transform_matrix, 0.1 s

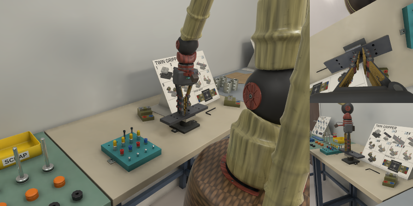R 420 -310 93, 0 -1 -100, 53 85 0, 8. Camera -35 507 504, 55 -74 -38, -80 -60 1
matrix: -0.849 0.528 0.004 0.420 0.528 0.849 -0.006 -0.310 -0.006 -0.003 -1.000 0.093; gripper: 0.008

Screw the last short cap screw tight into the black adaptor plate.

matrix: -0.479 0.878 0.007 0.423 0.878 0.479 -0.003 -0.309 -0.006 0.005 -1.000 0.093; gripper: 0.000
